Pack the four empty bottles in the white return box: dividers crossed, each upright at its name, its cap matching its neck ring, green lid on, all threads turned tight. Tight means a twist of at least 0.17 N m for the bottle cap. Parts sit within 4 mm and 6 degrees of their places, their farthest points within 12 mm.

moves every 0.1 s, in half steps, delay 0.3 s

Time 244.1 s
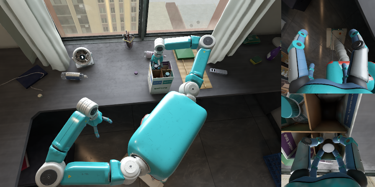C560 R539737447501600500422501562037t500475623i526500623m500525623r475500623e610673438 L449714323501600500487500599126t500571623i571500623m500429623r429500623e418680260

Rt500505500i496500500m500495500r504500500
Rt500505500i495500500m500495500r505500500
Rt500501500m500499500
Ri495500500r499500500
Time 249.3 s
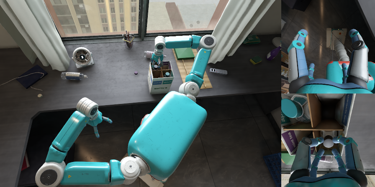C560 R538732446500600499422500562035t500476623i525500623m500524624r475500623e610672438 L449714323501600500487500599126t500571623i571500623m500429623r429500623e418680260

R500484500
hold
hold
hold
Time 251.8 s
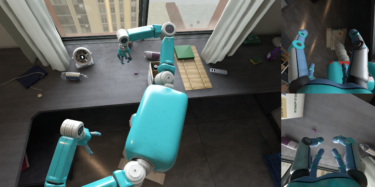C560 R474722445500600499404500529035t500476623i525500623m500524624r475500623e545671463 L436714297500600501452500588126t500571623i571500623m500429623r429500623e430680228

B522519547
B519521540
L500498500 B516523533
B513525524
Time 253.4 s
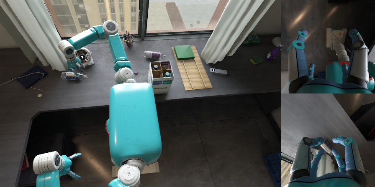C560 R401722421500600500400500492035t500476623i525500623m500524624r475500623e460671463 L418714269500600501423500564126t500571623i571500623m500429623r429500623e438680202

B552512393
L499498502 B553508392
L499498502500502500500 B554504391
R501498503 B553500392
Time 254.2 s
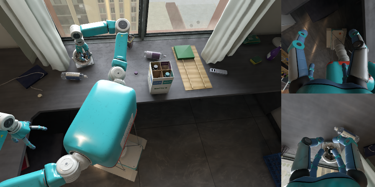C560 R409722456500600499407500536035t500476623i525500623m500524624r475500623e481671468 L360714311501600501459500591126t500571623i571500623m500429623r429500623e350681242

L503496499500498500500 B536487466
R498498499 B530485482
B522484493
R502496497 L504496493 B515483503
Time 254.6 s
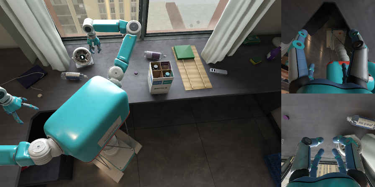C560 R426722471500600499420500559035t500476623i525500623m500524624r475500623e498671464 L340714344501600500484500599126t500571623i571500623m500429623r429500623e312681280

R503496495 L504496493 B507482513
hold
R501496498500498500500 L502498497
hold
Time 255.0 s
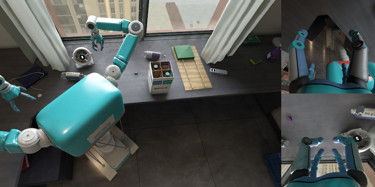C560 R429722477500600499425501567035t500476623i525500623m500524624r475500623e500671464 L332714358501600500492500600126t500571623i571500623m500429623r429500623e299680297

hold
R499498497
hold
hold
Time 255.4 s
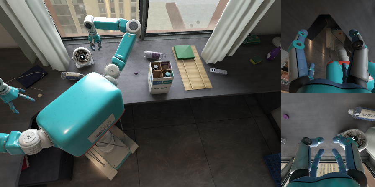C560 R425722478500600499423501564035t500476623i525500623m500524624r475500623e496671467 L332714355501600500489500599126t500571623i571500623m500429623r429500623e300680293

hold
hold
R497496496t500492500i507500500m500508499r492500500 L496496503500496500500t500492500i492500500m500508500r507500500 B500500500
R492494493t500484500i516500500m500516499r484500500 L491496508500492500500t500488500i488500500m500512500r512500500e504486500
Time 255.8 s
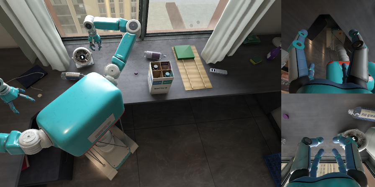C560 R424722478500600499423501564035t500476623i525500623m500524624r475500623e496671467 L332714355501600500489500599126t500571623i571500623m500429623r429500623e300680293

R483492490503502499500t500477500i523500500m500524500r477500500 L482498520500484500500t500489500i489500500m500512500r511500500e505480503
R475492484504502500500t500474500i527500500m500527500r473500500 L474504526500476500500t500492500i489500500m500511500r510500500e503490511
R464500478504502500500t500473500i529500500m500529500r472500500 L464518535500470500500t500494500i489500500m500512500r511500500
R457508474504504500500t500476500i526500500m500525500r475500500 L459530541499464502500t500495500i489500500m500512500r511500500
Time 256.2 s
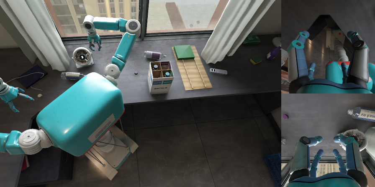C560 R423722477500600499423501564048t500469623i530500623m500530623r469500623e495671467 L331714356501600500486500599115t500564623i564500624m500436623r435500624e300679293

R454516472506504501500i517500499m500517499 L458540543499462502500t500495500i489500500m500512500r510500500
R452520471506504501500 L459546541500462500500t500494500i496500500m500505500r509500500
R452526471506504501500 L460550539502462501500t500492500i495500500m500505500r504500500
R452530471507504499500 L461554537501464503500t500492500r504500500
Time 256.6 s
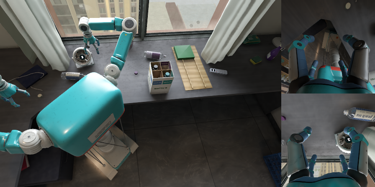C560 R416722473500600502424499565113t500436624i563500624m500563624r438500624e488669469 L324718364501600500465500594092t500555623i551500623m500450623r448500624e300680297

R455532470507504499500 L463556537499466502500t500501500i495500500m500505500r504500500
R457534471506504501500e442494504 L466556536500466500500t500496500i486500498m500513498r514500498
R457534474506504501500 L466554536502466501500t500499500i498500500m500502500r502500500
R457534474506504501500 L465556533502466501500t500490498i491500498m500508498r509500498
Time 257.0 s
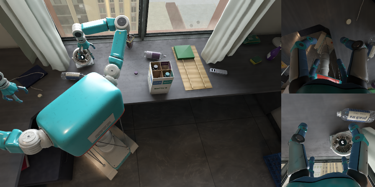C560 R405728467501600508426495567126t500429624i571500623m500570623r430500624e477667471 L315729373501600500440500580077t500546623i545500623m500456623r455500624e299685303

R459538475504504500500 L465556533500468500500t500498500i506500501m500493501r494500501
R459538475504504500500 L467558534499468502500r495500500
R462540474506504501500 L468558532501468503500i507500501m500493501
R462540474505504503500 L469558531500468500500t500501500
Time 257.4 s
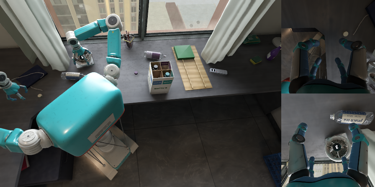C560 R396737461501599512429492570126t500429623i571500623m500571623r430500624e463667472 L307742381501600500422500562067t500543623i537500623m500463623r463500623e299692309

R461542476505504503500 L469558531500468500500
R463542477506504501500e439514491 L468560532501468503500r499500500
R468542480e442514488 L471560532501468503500
R472538480504502500500 L472556530502470501500
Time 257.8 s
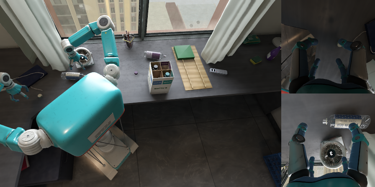C560 R387746456501599516431489572126t500429623i571500623m500571623r430500624e450670472 L299755389501600500409501541072t500543623i542500623m500458623r458500623e300699316

R477532485 L477548524500476500500
R482524487502502501500 L480538519500480500500
R491516492502502501500 L486526513502486501500
R496508495 L493514508501492503500
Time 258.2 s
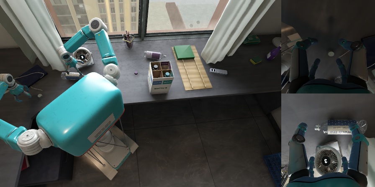C560 R379756452502598519433487573126t500429623i571500623m500571623r430500624e438673470 L293769396500600500402500518072t500543623i543500623m500457623r458500623e303706325

R497502496 L498504503499496502500
L500498500500498500500
hold
hold
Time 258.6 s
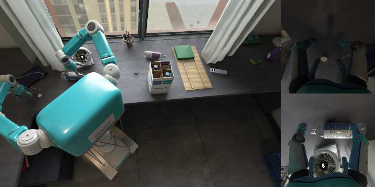C560 R376760450502598521434486573126t500429623i571500623m500571623r430500624e433676469 L289776399500600500400500507072t500543623i543500623m500457623r458500623e306710330

hold
hold
R503496499
hold
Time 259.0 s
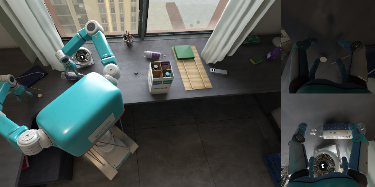C560 R376760450502598521434486573126t500429623i571500623m500571623r430500624e433676469 L289776399500600500400500506072t500543623i543500623m500457623r458500623e306711330

hold
hold
R496506500t500508500i495500500m500495500r507500500 L510500503t500492500i491500500m500508500r508500500
R487518502t500510500r509500500 L522502510t500488500i488500500m500512500r512500500
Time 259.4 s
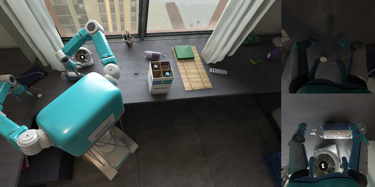C560 R376760450502598521434486573126t500429623i571500623m500571623r430500624e433676469 L289776399500600500400500506072t500543623i543500623m500457623r458500623e306710330

R474536506502498501500t500504499i495500500m500495500r503500499 L540508518t500488500i488500500m500512500r512500500
R464550507t500501499i495500500m500495500r503500499 L554512526t500493499i490500498m500510498r510500498
R467560509t500500499i496500500m500496500 L565516532t500497500i497500500m500503500r503500500
R475560511t500502500i497500500 L565518532t500493498i491500497m500509497r509500497
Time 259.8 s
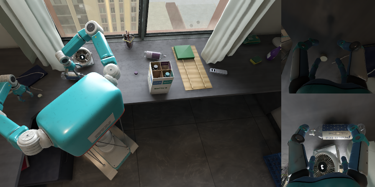C560 R374762450502598520434486573118t500435624i567500623m500567623r435500624e431677469 L291776400500600500400500506061t500537623i537500624m500463623r463500623e307711331

R487556511t500501501i496500501m500496501r505500501e481538496 L547524522t500486495i481500493m500518493r518500493
R495550509t500510502i483500501m500482501r518500501e488530498 L525532509t500501501i501500501m500499501r499500501
R501540507500498500500t500503501i494500501m500494501r506500501e490522497 L509532500t500506502
R501532507t500499499i503500499m500504499r496500499e496522503 L503526499i511500504
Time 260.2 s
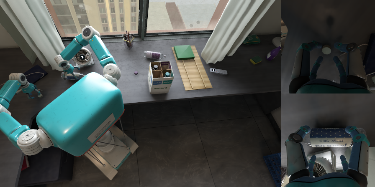C560 R367775452501598521433485573112t500437623i562500623m500562623r438500623e424687467 L304780407500600500400500506044t500529623i528500623m500471622r472500622e310713336

R503526504t500496499i509500499m500510499r490500499e497518501 L501520498
R503516504e497512498 L500512500m500498500
R502508501i503500499m500503499 L501508498
Rr499500500
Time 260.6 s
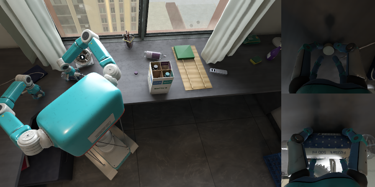C560 R367785454501598521432485572101t500441624i555500624m500555624r446500624e422693467 L307787408500600500400500506043t500529623i527500623m500472623r473500623e312717338

hold
hold
Rt500505500i495500500m500495500r504500500 Lt500496500i495500500m500504500r504500500
Ri494500500m500494500r505500500 L499496497t500495500i494500500m500505500r505500500
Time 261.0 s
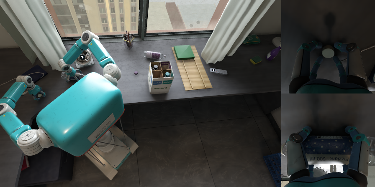C560 R367787455501598521432485572109t500439623i561500623m500562623r439500623e421694467 L307790408500600500400500506046t500530623i529500623m500471623r471500623e313718338

R501496498499502502500i494500500m500494500 Lt500495500r505500500
Ri494500500m500494500r505500500 Lt500495500i494500500m500505500r505500500
Rt500501500i494500500m500494500r505500500 Lt500495500i494500500m500505500r505500500
Rt500502500i494500500m500494500r505500500 Lt500495500i494500500m500505500r505500500
Rt500503500i494500500m500494500r505500500 Lt500495500i494500500m500505500r505500500
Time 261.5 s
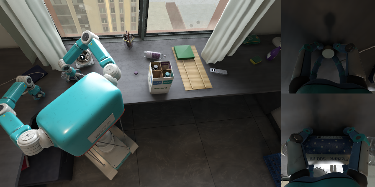C560 R367787455501598521433485573100t500443623i556500623m500557623r443500623e422694467 L307789408500600500400500506038t500525623i525500623m500474623r475500623e312718338

Rt500503500i494500501m500494501r505500500 Li499500500m500505500r501500500
Rt500504500i500500501m500499501r505500500 Lt500497498i494500497m500504498r505500497
Rt500504500r505500500 L500498500t500491495i485500492m500513493r514500493
R501496498t500503500i493500500m500493500r505500500 Lt500485492i477500487m500521488r522500488
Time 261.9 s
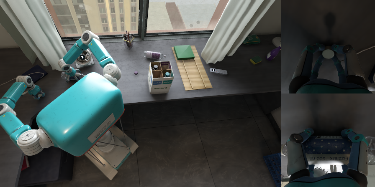C560 R367787455501598521433485573091t500446623i550500623m500550623r449500623e422694467 L307789408500600500400500506028t500520624i520500624m500479624r479500624e312718338

Rt500509500i483500498m500482498r515500499 Lt500484492i476500487m500522488r524500488
Rt500516499i474500496m500473496r524500497 Lr523500488
Rt500518498i475500495m500474495r525500496
Ri477500496m500478496
Ri483500497m500483497r522500496
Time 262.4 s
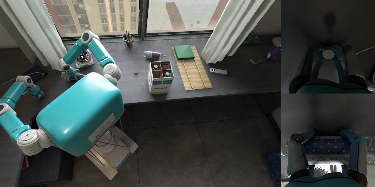C560 R367787455501598521433485573086t500448623i548500623m500548623r452500623e422694467 L306790408500600500400500506025t500519623i518500623m500481622r480500622e313718338

Rt500514499r522500496
Ri486499498m499484497
hold
Ri486499498m499484497r522499496
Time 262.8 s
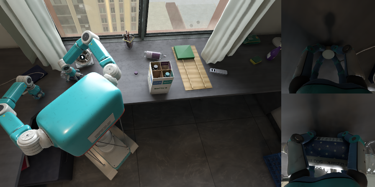C560 R367787455501598521433485573075t500452623i540500622m500540622r456500623e422694467 L306790408500600500400500506025t500519623i518500623m500481622r480500623e313718338

Ri485499498m498484497r522499496 Lt500482490i474500484m500525486r526500485
Ri485498498m498484497r522498496 Lt500478486i468500478m500530480r532500479
Ri485498498m498484497r522498496 Lt500477486m500531479r533500478
Ri485498498m498484497r522498496 Li468500477
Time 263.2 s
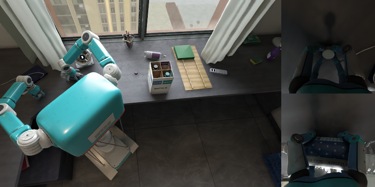C560 R367787455501598521433485573076t500452623i540500622m500540622r456500623e422694467 L306789408500600500400500506025t500519623i518500623m500481622r480500623e313718338

Ri486498498m497484497r522498496
Ri486497498m497484497r522497496
Ri485497497m497484497r522497495
R501494498i485497497m496484497r522497495 L501496498
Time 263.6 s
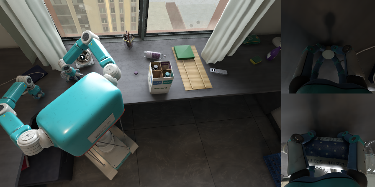C560 R367787455501598521433485573076t500452623i540500623m500540622r456500623e422694467 L306789408500600500400500506024t500518622i518500623m500481622r481500622e313718338

R501480498i486496497m496484497r521497496 L501490498
R501460498i486496498m496484497r521496496 L503480499
R499430490495506504500i486496498m496485497r521496496 L503462499
R497410477488514509500i486496498m496485497r521496496 L503448499
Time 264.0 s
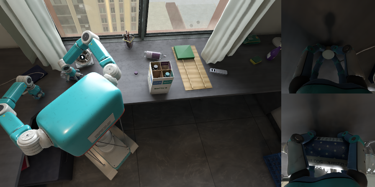C560 R367787455501598521433485573076t500452623i540500623m500540622r456500623e422694467 L306789408500600500400500506024t500518622i517500623m500481622r481500622e312718338

R494420458478526515500i486496498m495485497r521496496 L507434495500502500500
R489444441468538521500i487496498m495485497r521496496e532482513 L513426489500504500500
R485460437460544521500i487496498m495486497r521496496e531496515 L526424482500506500500
R487466438457544519500i487495498m495486498r521496496e532502516 L534428476500508500500
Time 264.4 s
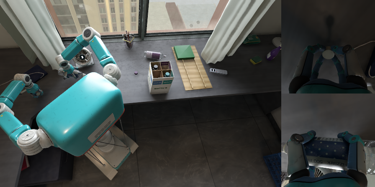C560 R366774452498599517437486577075t500452623i540500623m500540622r456500623e426687468 L307783408500600500400500506024t500518622i517500623m500481622r481500622e311715337

R490472440454544516500i487495498m495486498r521495496 L539432471500510500500
R488474440454544513500i487495498m495486498r521495496 L541432472500510500500
R488476440451542509500i488495498m495486498r521495496 L541430472500510500500
R489478441449540508500i488495498m494486498r521495496 L541430472498512499500
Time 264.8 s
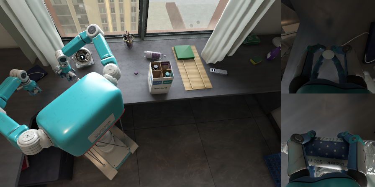C560 R363764439484598492465502593075t500452623i540500623m500540622r456500623e433685471 L311767404500600500401500511024t500518622i517500623m500481622r481500622e307706332

R489480441450538504500i488495498m494486498r521495496 L541432472498512499500
R488482440447536500500t499514499i488495498m494487498r521495496 L541432472500510500500
R487482438446534497500t499514499i488494498m494487498r521495496 L540432470500510500500
R489482439446532495500t499514499i489494499m494487498r521495496 L542432471498512499500
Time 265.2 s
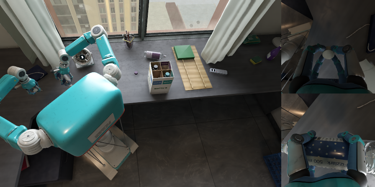C560 R360759425470588464494536593075t500452623i540500623m500540622r456500623e438689474 L320753398500600500402500519024t500518622i517500623m500481622r481500622e305698328

R489484439442530493500t499514499i489494499m494487498r521494496 L542432471498512499500
R487486438441528490500t499514499i489494499m494487498r521494496 L542434471500512500500i468500478m499531479
R486486435442524488500t499514499i489494498m494487498r521494496 L542434471500512500500m499531479
R486484430441520487500t499514499i489494498m493488498r521494496 L544434470500512500500m499531479
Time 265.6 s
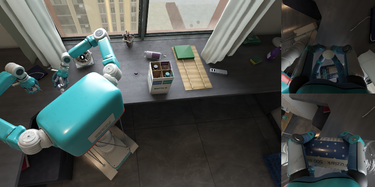C560 R356755412459570441517569570076t500452623i540500623m500540622r456500623e440698476 L329739392499600500404499527024t500518622i517500623m500481622r481500622e304690324

R486484430440516485500t499514499i489494498m493488498r521494496 L547436469501512498500m499531479
R486486430441512483500t499514499i490493499m493488498r521494496 L546436466499512497500
R485486425439510482500t499514499i490493499m493488498r521494496 L547440465498514499500
R483484419440506480500t499514499i490493499m493488498r521494496 L550448464500514500500e511464497
